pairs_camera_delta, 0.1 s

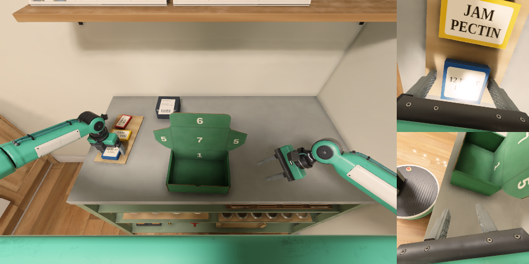R 245 143 659, -65 42 63, -32 -91 28, 50. L -408 92 846, 0 62 78, 99 8 -6, 100. Base. Head 0 52. Camera 1593, 0 -62 -79

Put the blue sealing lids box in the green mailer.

R: position x=+0 y=+0 z=+0 | L: position x=+0 y=+0 z=+0 rotation rx=+0.0 ry=+0.1 rz=+0.1 grip=-28 | base forward=+0 left=+0 turn_left=+0.0
